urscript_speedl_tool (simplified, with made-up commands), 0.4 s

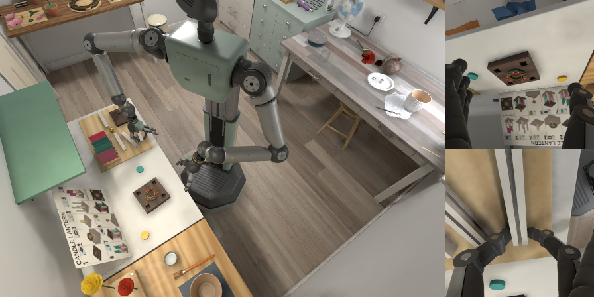R -477 1277 874, 9 98 -15, 89 -1 46, 17, tips 0 -19 146, 23 100 132, 0 16 147, -23 103 129. L -162 1134 550, -49 86 -16, 24 -4 -97, 126, tips 0 76 145, 23 -74 147, 0 -74 147, -23 -74 147. Base. Camera 2105, 3 84 53, 100 -3 0

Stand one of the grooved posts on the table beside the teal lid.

right: speedl(in_tool([0.001, 0.002, -0.026, 0.00, 0.02, 0.00]), a=5)
right: rq_move(224)
right: set_thumb([0.000, -0.007, -0.002])
right: set_index([0.000, -0.006, 0.005])
right: set_middle([0.000, 0.007, -0.002])
right: set_ring([0.000, -0.007, 0.006])
left: speedl(in_tool([0.000, 0.000, 0.000, 0.00, 0.00, 0.00]), a=5)
left: rq_move(0)
left: set_thumb([0.000, 0.000, 0.000])
left: set_index([0.000, 0.000, 0.000])
left: set_middle([0.000, 0.000, 0.000])
left: set_ring([0.000, 0.000, 0.000])
set_base([0.000, 0.000, 0.000])
